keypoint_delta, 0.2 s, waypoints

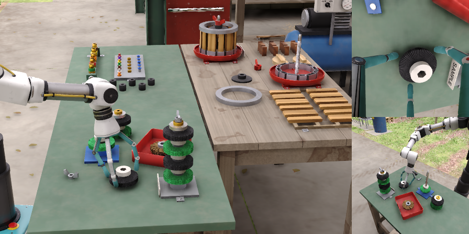R -191 924 1614, 18 98 -10, 86 -20 -46, 103, tips 0 -38 199, 58 34 200, -58 34 200. Base. Camera 947, 0 41 91, 100 0 0

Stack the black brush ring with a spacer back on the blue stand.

R499502501505500496497500500i500500500m499500500
